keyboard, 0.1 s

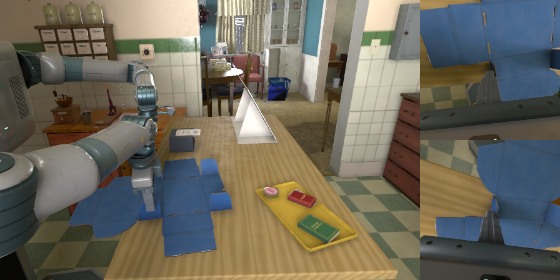R -185 463 625, -4 98 22, -16 -22 96, 0. L -225 464 875, 3 98 -21, 15 -21 -96, 0. Base. Camera 523, -1 39 92, 100 3 0

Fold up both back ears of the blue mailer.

R> a1 f4 w8 i1 j1 L> d1 f5 s8 k1
